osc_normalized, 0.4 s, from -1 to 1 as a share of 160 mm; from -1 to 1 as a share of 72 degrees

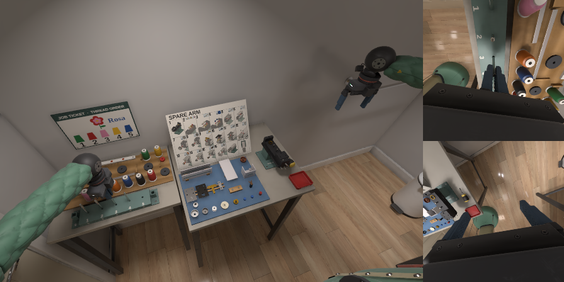R 754 -341 1190, 0 0 -100, 0 -100 0, 110. L 587 732 959, 0 1 -100, 100 -7 0, 6. Base. Camera 125 361 1722, 68 -9 -73, -13 -99 0

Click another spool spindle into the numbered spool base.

[0.002, 0.001, -0.001, 0.000, 0.000, 0.000, -1.00, 0.003, 0.000, -0.044, 0.000, 0.000, 0.000, 1.00, 0.000, 0.000, 0.000]
